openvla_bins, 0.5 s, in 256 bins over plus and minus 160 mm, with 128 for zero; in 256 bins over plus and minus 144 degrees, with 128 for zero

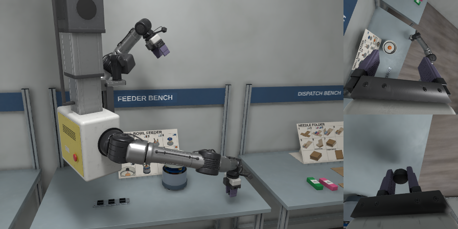R 328 431 1502, -1 96 29, 32 28 -91, 30. L -51 -333 1493, 58 75 31, 40 7 -91, 94. Base. Camera 922, 2 -96 -29

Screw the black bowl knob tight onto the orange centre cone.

96 98 141 128 120 126 0 128 128 128 128 128 128 255 128 128 128
